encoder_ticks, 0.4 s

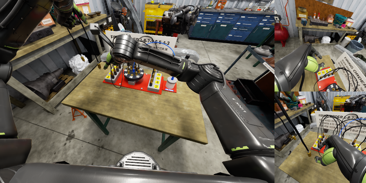R joints 87 3 -72 93 45 -76 109, 509 184 299, 9 64 -76, 99 -13 0, 19, tips 15 23 124, 15 71 126, 6 43 75, -10 40 66, -22 39 59. L joints 104 44 -67 97 45 -107 128, 593 283 463, 73 -19 -65, -22 -97 4, 6, tips 15 -32 124, 15 -63 125, 6 -43 73, -10 -41 65, -21 -39 58. Torso joints 455. Base. Head 3 49. Camera 102 7 571, 65 4 -76, 6 -100 0
3034,2087,1227,3109,2557,1183,3285,19,15,23,124,15,71,126,6,43,75,-10,40,66,-22,39,59,3231,2544,1291,3152,2558,830,3506,6,15,-32,124,15,-63,125,6,-43,73,-10,-41,65,-21,-39,58,455,0,0,2048,2084,2609

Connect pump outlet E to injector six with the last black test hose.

3032,2073,1240,3097,2582,1173,3291,19,15,23,124,15,71,126,6,43,74,-10,40,66,-21,39,59,3232,2544,1291,3152,2558,830,3506,7,15,-32,124,15,-62,125,6,-43,73,-10,-41,64,-21,-40,58,455,0,0,2048,2083,2609
